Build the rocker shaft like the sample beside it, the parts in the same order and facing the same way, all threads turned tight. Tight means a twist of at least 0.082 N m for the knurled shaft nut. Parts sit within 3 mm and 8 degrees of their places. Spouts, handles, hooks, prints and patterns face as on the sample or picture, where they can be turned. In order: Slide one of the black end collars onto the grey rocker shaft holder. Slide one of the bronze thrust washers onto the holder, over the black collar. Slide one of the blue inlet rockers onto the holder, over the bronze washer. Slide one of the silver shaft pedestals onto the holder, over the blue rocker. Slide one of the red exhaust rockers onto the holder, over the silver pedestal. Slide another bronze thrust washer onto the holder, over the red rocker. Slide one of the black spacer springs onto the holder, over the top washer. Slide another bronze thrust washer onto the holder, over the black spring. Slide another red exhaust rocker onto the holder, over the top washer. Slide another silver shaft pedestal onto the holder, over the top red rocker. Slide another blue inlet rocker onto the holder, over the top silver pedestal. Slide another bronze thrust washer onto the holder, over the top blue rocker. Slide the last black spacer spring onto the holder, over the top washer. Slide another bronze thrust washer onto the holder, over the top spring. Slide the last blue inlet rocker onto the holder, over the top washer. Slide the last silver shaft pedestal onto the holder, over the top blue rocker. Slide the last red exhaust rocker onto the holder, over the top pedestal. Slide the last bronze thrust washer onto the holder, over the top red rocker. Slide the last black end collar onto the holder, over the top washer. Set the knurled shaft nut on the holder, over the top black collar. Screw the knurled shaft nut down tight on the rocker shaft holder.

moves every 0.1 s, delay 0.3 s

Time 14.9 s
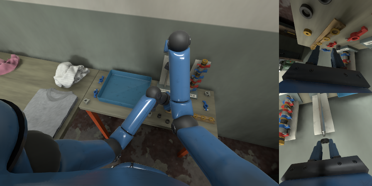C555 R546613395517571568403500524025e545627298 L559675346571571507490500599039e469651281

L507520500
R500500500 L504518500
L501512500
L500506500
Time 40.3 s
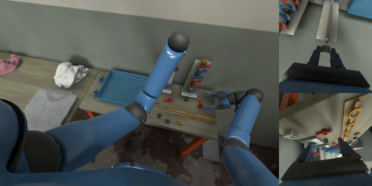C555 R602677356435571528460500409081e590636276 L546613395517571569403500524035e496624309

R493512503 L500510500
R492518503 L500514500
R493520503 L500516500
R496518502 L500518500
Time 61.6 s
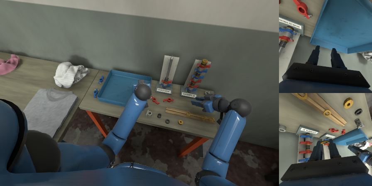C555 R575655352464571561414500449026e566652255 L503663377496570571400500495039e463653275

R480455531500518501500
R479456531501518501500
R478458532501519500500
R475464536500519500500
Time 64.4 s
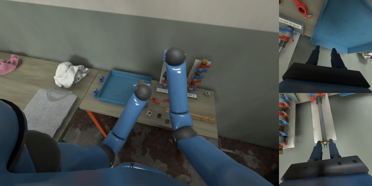C555 R546624395518569570403500525026e546633291 L503663377496570571400500495039e463653275

R500549499
R500549499
R500546499
R500540499
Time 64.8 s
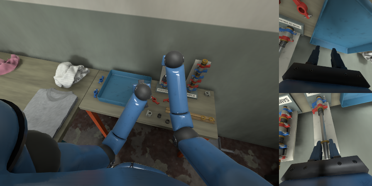C555 R546642395517571568403500525025e547638285 L503663377496571571400500495039e463653275

R500528500
R500516500500500500514
R500506499
hold
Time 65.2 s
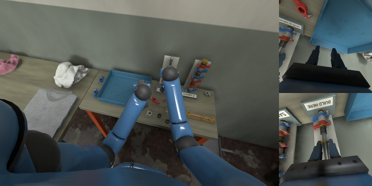C555 R546659395517571569403500525025e548642279 L503663377496571571400500495039e463653275

hold
R499500499 L498500500499499500500
R498499492 L491502501497496500500
R497497483500499500500 L483503503495491500500
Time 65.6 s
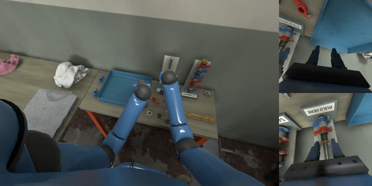C555 R546661395517571569403500525039e548642279 L503663377496571571400500495039e463653275

R498495471500496500500 L476506504491483499500
R503496461500493500500 L476509504487476497500
R518500457500484500500 L491510501486473495500
R533503456499475500500 L512510497486471493500
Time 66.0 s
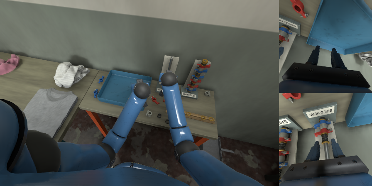C555 R545660387515571569402500522039e549646272 L496665378487576563402500480039e464652279

R541504455500471500500 L536510492486470492500
R542504454500469500500 L553510488487471490500
R541504454500469500500 L559510487488472488500
R540503455501469500500 L561510487490471487500
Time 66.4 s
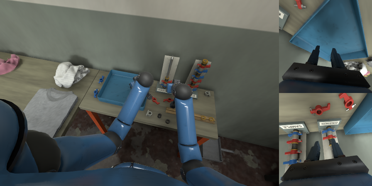C555 R557661367492571570401500489039e557653254 L500670377473590536420500439039e474645294

R536503459500472500500 L561510487492471486500
R532502464500476500500 L560510487493472485500
R523502474500482500500 L556509489495474485500
R514501485500489500500 L548508490497478487500
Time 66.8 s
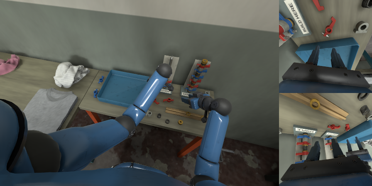C555 R572662350465571562413500450039e563654247 L523674372479597513450500414039e489633305

R507500493 L534506493498484490500
L520503496499491493500
L510501498500496496500
L504501500501498498500
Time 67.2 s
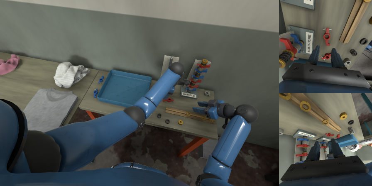C555 R580663340452570552427500432039e567653249 L547678367496600500487499401039e496626308

hold
hold
hold
L499506500
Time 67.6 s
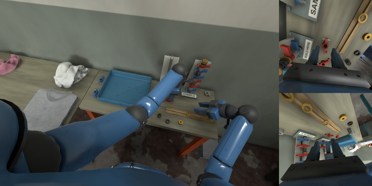C555 R581663339452571552427500432039e567653249 L550678366500600500491500400039e496626308

L499513500
L500518499
L500520500
L500517500
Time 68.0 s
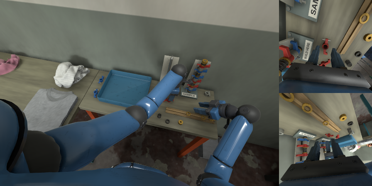C555 R581663340452571552427500432039e567653249 L550682367500600500491500400039e496626308

L500512500
L500507500
L500502500500500500481
L500500500
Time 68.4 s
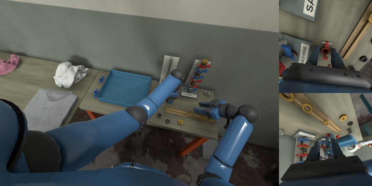C555 R581663340452571552427500432039e567653249 L550689366500600500491500400039e496626307

hold
hold
hold
hold
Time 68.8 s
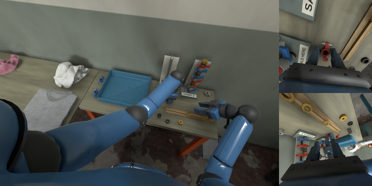C555 R581663340452571552427500432039e567653249 L550690367500600500491500400025e496626308

L500498499500501500494
L500494499500502500500
L500490500500506500500
L500492500500518500500
L500496500500531500500
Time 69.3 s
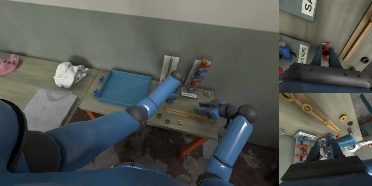C555 R581663339452571552427500432039e567653249 L550688366500600500488500401025e496626307

L499499500500540500500
L500499500500545500500
L500499500500548500500
L500499500500548500500
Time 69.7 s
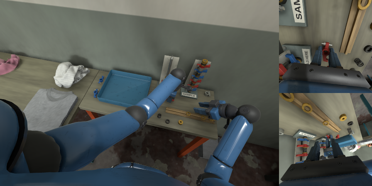C555 R581663340452571552427500432039e567653249 L550687366500600500449500414025e496626307

L500500500500548500500
L500500500500548500500
L500499499500548500500
L500499499500548500500
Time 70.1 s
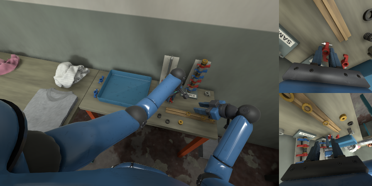C555 R581663340452571552427500432039e567653249 L550687367500600500404500471025e496626307

L500499500500548500500
L500499500500549500500
L500499500500549500500
L499500500500548500500
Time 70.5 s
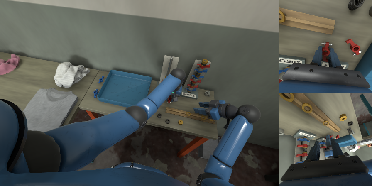C555 R581663340452571552427500432039e567653249 L550687366500600500410500544025e496626307

L499499500500547500500
L500499500500546500500
L500500500500540500500
L500501499500532500500
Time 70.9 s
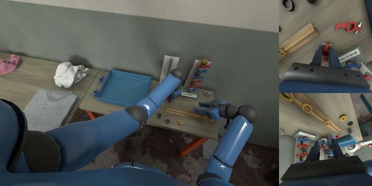C555 R581663340452571552427500432039e567653249 L550687366500600500463500593025e496626308

L500505499501519500500
L500509500500508500514
L500507500500503500500
hold
